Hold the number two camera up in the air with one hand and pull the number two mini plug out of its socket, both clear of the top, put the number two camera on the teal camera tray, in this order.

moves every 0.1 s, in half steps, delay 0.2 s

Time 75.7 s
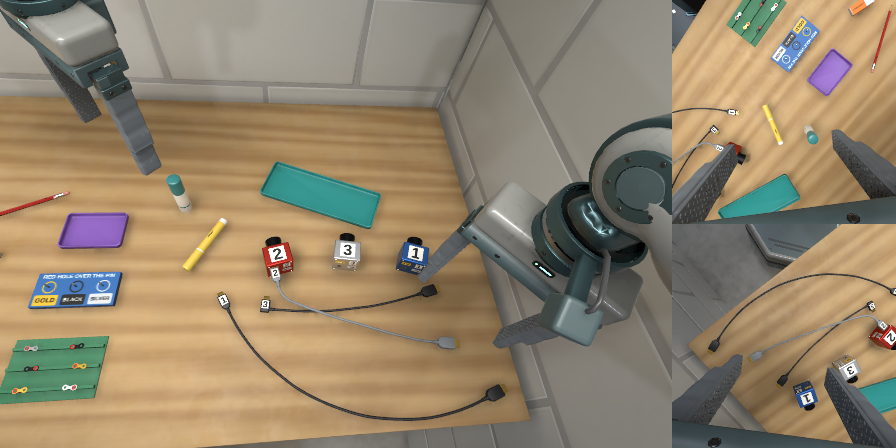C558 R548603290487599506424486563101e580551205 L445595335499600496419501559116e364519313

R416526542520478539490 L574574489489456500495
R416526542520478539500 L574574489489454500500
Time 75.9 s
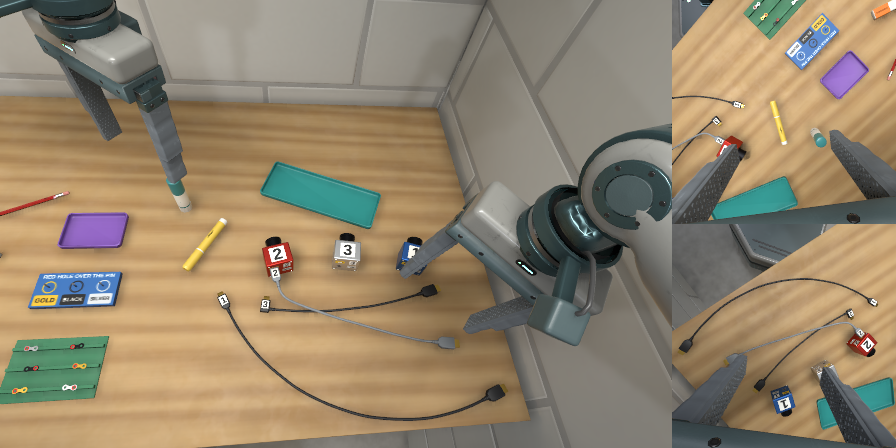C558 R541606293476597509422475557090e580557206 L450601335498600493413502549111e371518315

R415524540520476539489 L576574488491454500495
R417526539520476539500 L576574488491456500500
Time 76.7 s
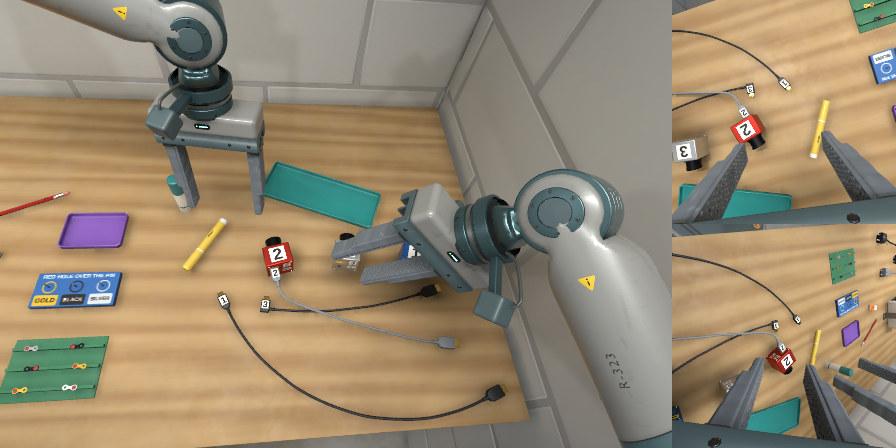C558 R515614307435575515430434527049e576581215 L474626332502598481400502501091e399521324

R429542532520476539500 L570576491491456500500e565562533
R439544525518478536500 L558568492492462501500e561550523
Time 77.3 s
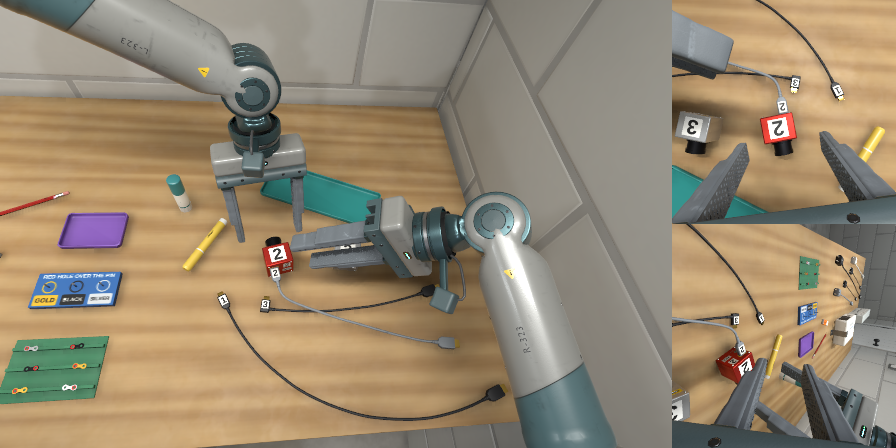C558 R501623314415552510449414507043e565600223 L488642331507597476405499470087e413531329

L501500497
hold
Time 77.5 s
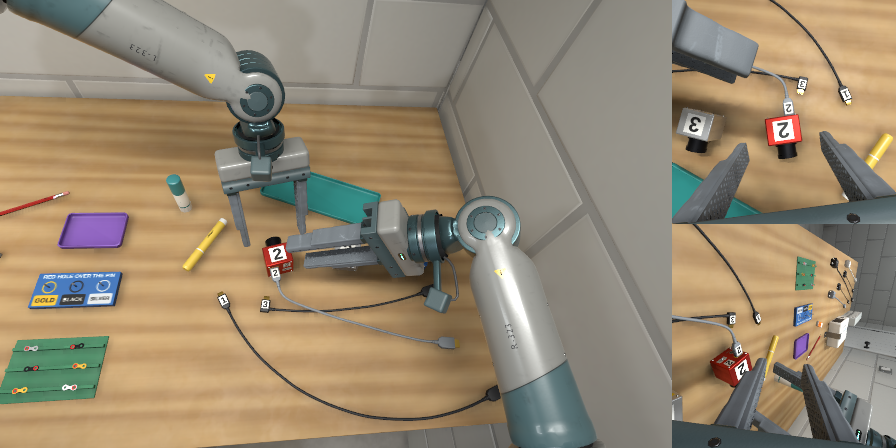C558 R500624314414550509450413506043e564601223 L489642331508597475405500468087e413531330

hold
hold
hold
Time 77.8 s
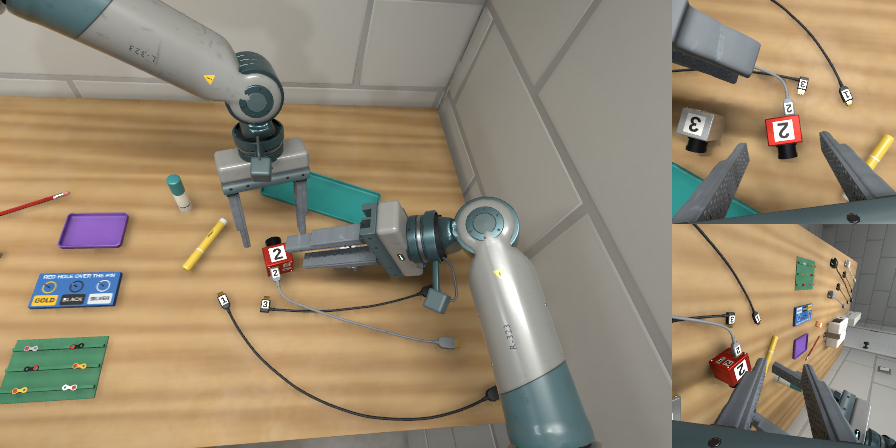C558 R500624314414550510450413506043e564601223 L489643331508597475405500468087e413531330

R499496494 L499496494
L499494494
hold
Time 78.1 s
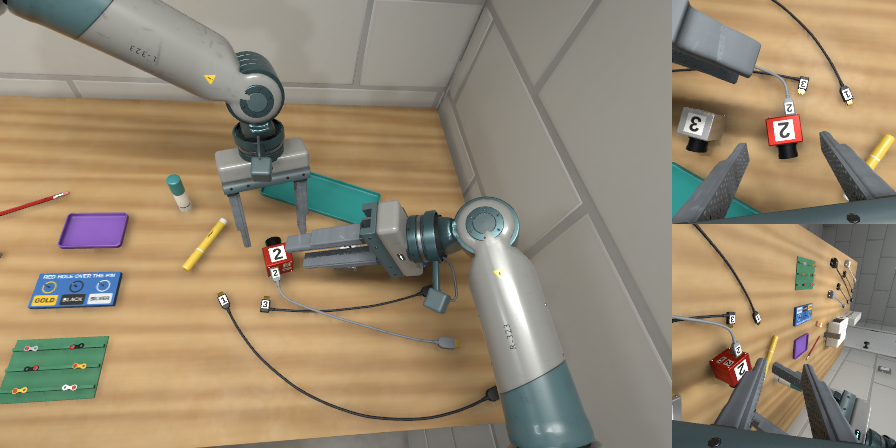C558 R500624314414550510450413506043e564601223 L489643331508597475405500468087e413531330

hold
hold
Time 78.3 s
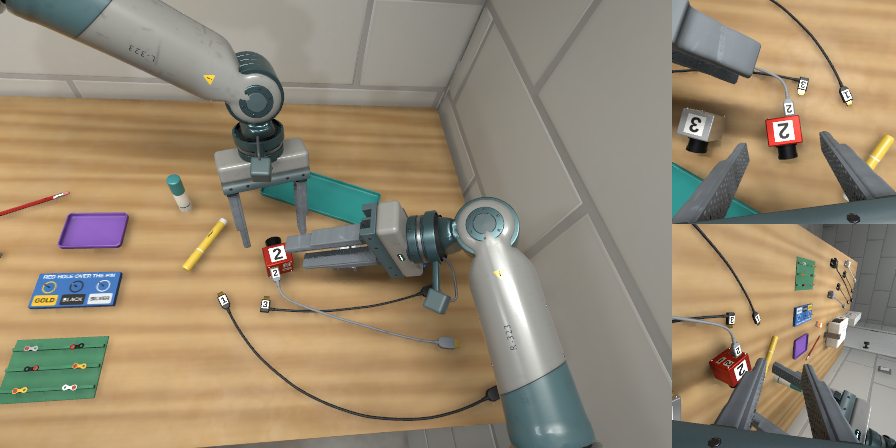C558 R500624314414550510450413506043e564601223 L489642331508597475405500468087e413531330

L498500496500500500497
L500508496
L501520493500500500493
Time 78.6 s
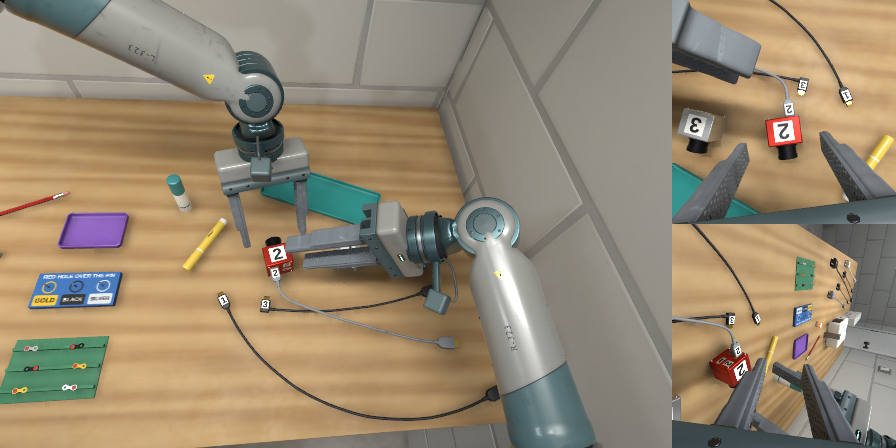C558 R500624314414550510450413506043e565601223 L489642331508597475405500468087e413531330

L501540488500502500500
L502558484500502500496
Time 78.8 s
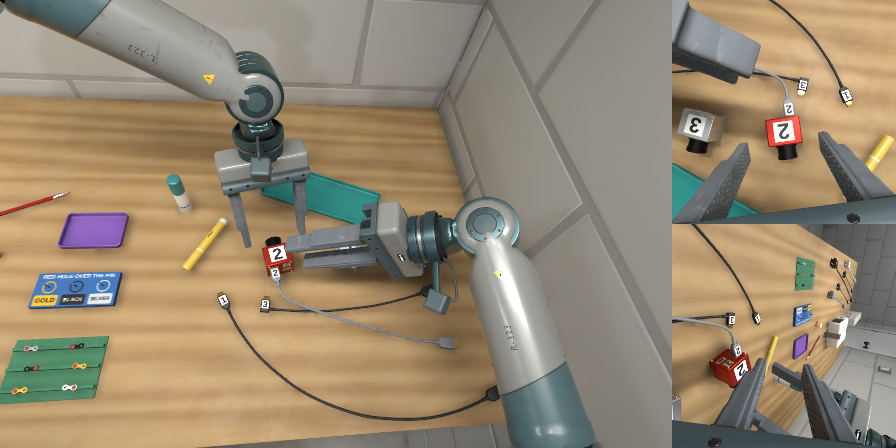C558 R500624314414550510450413506043e565601223 L489643330508597475405500468079e413532330

L503566481
L503564483502500499497
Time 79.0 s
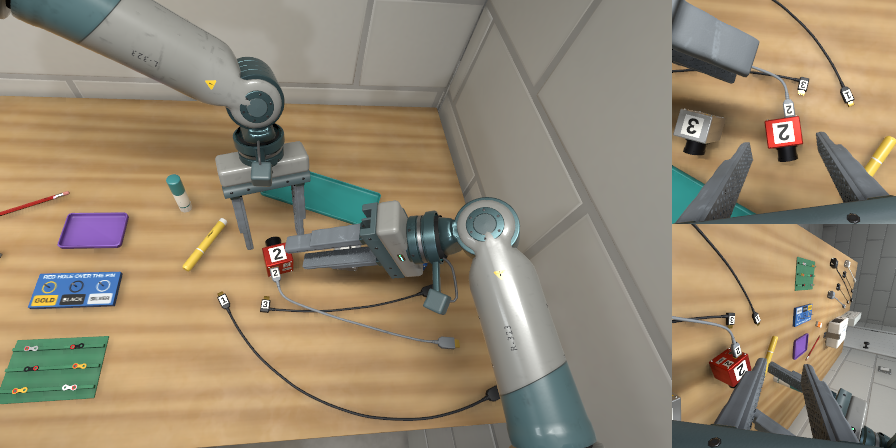C558 R500624314414550510450413506043e565601223 L489646330508597475405500469075e415534331

L504554485
L503540488
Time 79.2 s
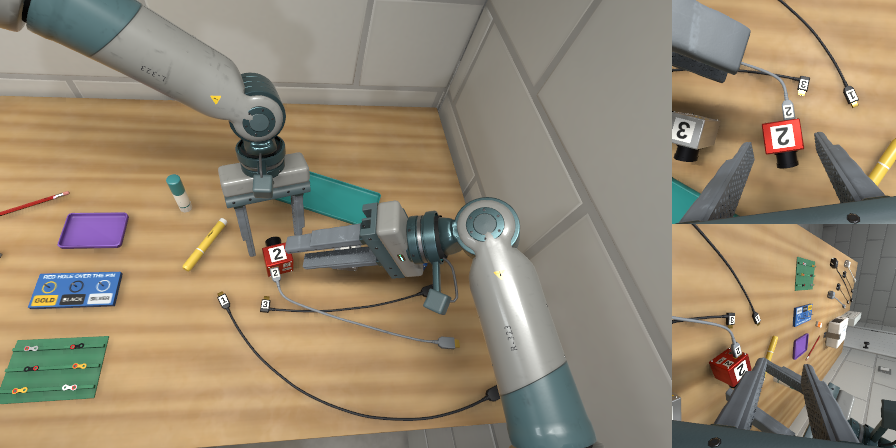C558 R500624314414550510450413506043e565601223 L490652328508597475405499469072e417536331

L502524490
hold
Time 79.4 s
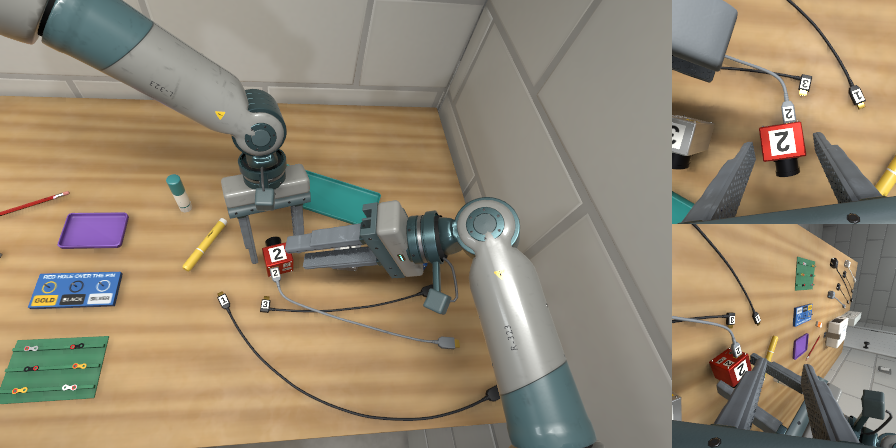C558 R500624314414550510450413506043e565601223 L490656328508597476405500469072e419538332

hold
L500498496500500500460
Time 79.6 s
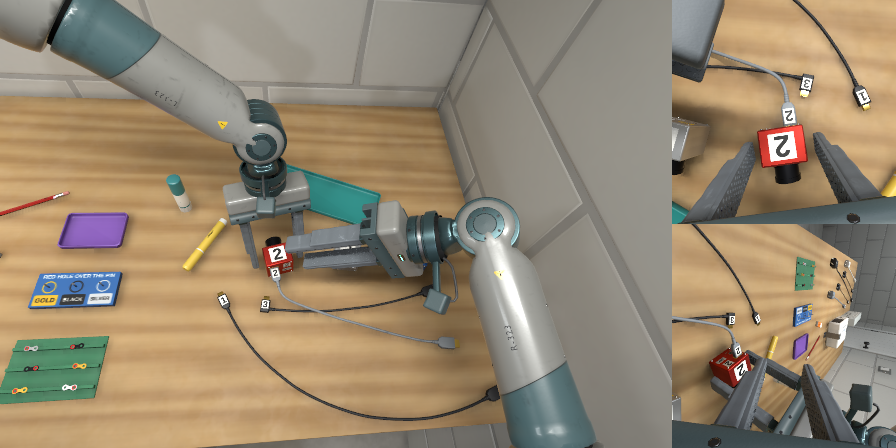C558 R500624314414550510450413506043e565601223 L490658327508597476405500469072e419539332

L500498496500500500460
L501498497500500500460
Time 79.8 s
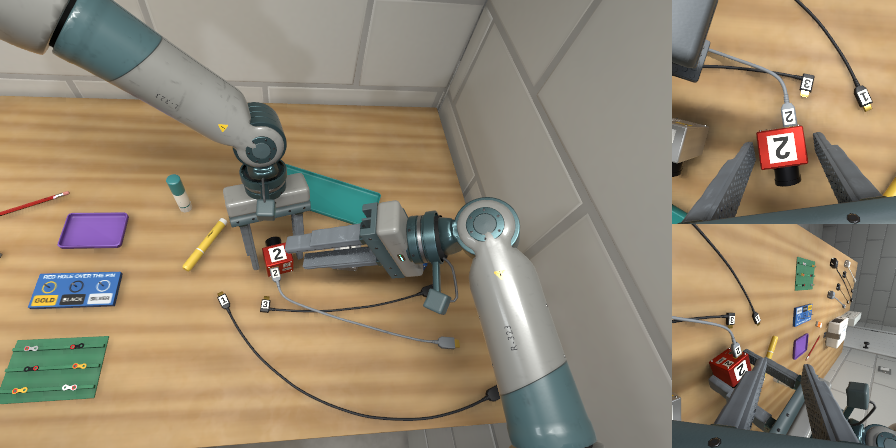C558 R500624314414550510450413506043e565601223 L490659327508597476405500469070e419539332

L501498497500500500490
L499498498500500500490
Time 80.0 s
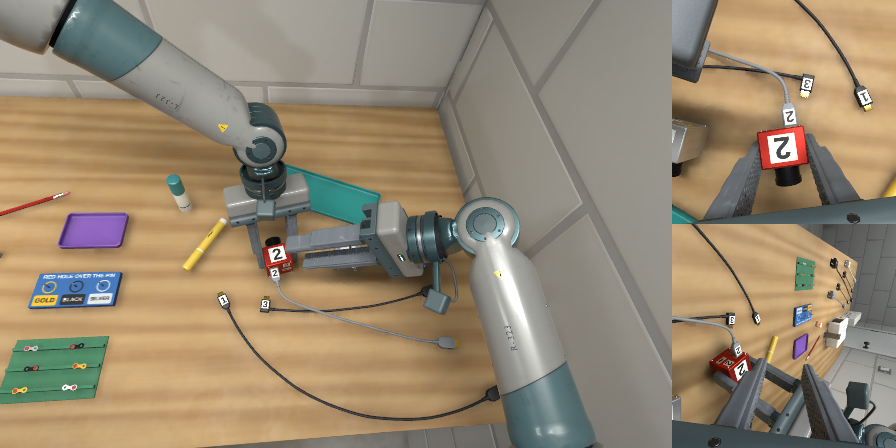C558 R500624314414550510450413506043e565601223 L490659327508597476405500469050e419539332

L499498498500500500490
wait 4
L501482497499500498500
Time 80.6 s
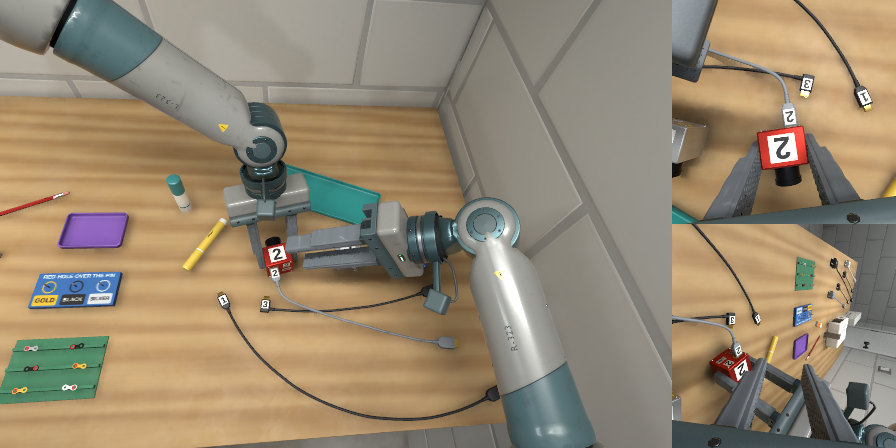C558 R500624314414550510450413506043e565601223 L490659327508597476405500469050e419539332

L501464497499500494500
L505442496498500481500
L505430496497500469500
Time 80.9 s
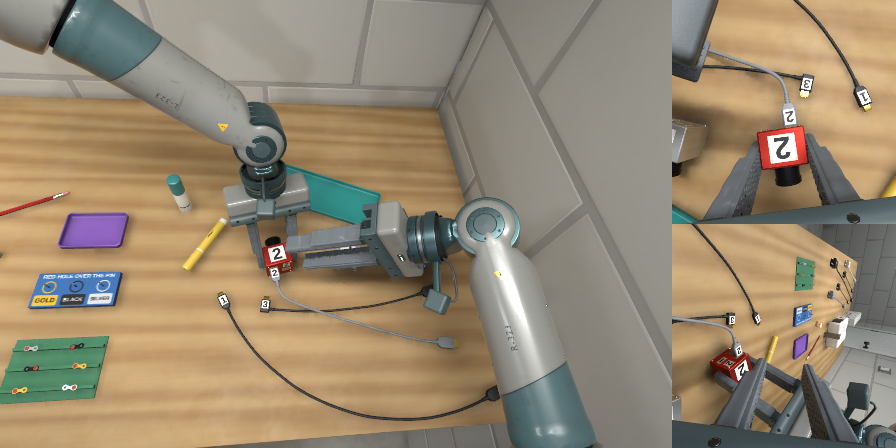C558 R500624314414550510450413506043e564601223 L490657327509597475405501469050e418538332

L507426495494500457500
L505428496494500452500
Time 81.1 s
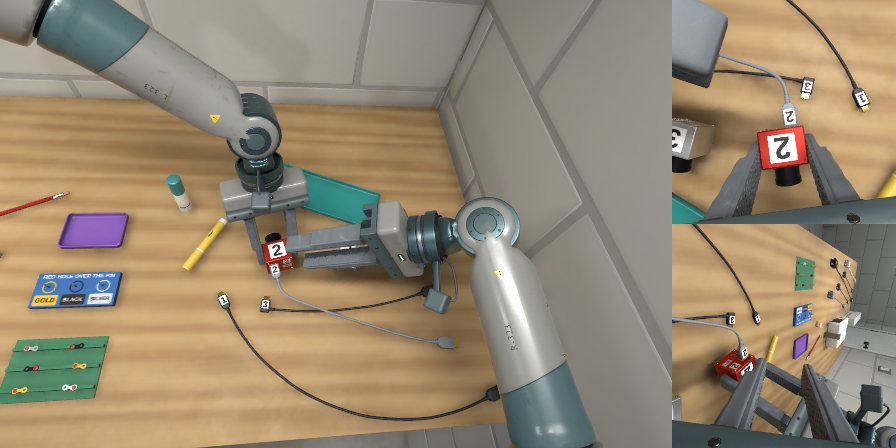C558 R500624314414550509450413506043e565601223 L491652327515596475405507469050e412537332

L507432497493500449500
L507432497493500450500
